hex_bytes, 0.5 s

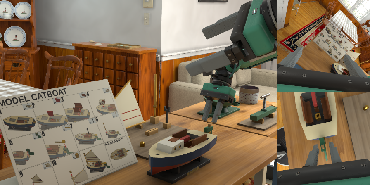R 258 399 1333, -31 89 -34, -75 -1 67, 28. L 111 77 669, -75 43 51, 33 -42 84, 110. Camera 527, 0 23 97, 100 -2 0

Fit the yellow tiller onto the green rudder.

A55BAB61364870DBA99C5801800803800800800000
